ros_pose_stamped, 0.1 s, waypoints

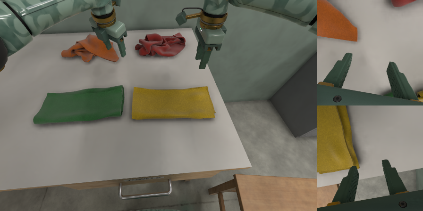R 619 -147 910, -1 0 -100, 100 9 -1, 41. L 707 166 896, 21 2 -98, -50 -85 -12, 60. Base. Head 0 54. Camera 201 0 1226, 58 0 -81, 0 -100 0
right_pose: {position: {x: 0.6191, y: -0.1468, z: 0.9102}, orientation: {x: -0.676, y: -0.737, z: 0.003, w: 0.002}}
right_gripper: {position: 0.0410}
left_pose: {position: {x: 0.7067, y: 0.1658, z: 0.8958}, orientation: {x: -0.958, y: 0.267, z: -0.101, w: 0.037}}
left_gripper: {position: 0.0602}
base: {forward: 0.0000, left: 0.0000, turn_left: 0.000}
head: {pan: -0.001, tilt: 0.948}

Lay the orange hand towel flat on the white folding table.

left_pose: {position: {x: 0.7343, y: 0.1879, z: 0.8770}, orientation: {x: -0.982, y: 0.117, z: -0.145, w: 0.023}}
base: {forward: 0.0000, left: -0.0006, turn_left: 0.000}
head: {pan: -0.001, tilt: 0.950}
